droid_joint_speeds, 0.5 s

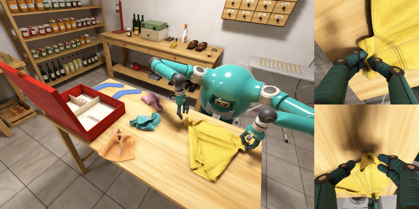R joints 112 91 -63 125 115 -79 -117, 423 -186 85, 0 30 -95, -100 1 0, 45, tips 0 -32 145, 12 31 146, -12 30 146. L joints 104 80 -58 130 -80 94 -39, 407 201 30, 0 0 -100, -42 -91 0, 0, tips 0 8 146, 12 -4 148, -12 -4 147. Torso joints 331. Base. Camera 1116 -7 714, -68 -37 -63, -51 86 5

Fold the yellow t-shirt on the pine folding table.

[0.11, -0.12, -0.01, -0.01, -0.07, -0.22, 0.15, 0.64, 0.000, 0.000, 0.000, 0.000, 0.000, 0.000, 0.000, 0.000, 0.000, 0.00, 0.00, 0.00, 0.00, 0.00, 0.00, 0.00, 1.00, 0.000, 0.000, 0.000, 0.000, 0.000, 0.000, 0.000, 0.000, 0.000, 0.000, 0.000, 0.000, 0.000]
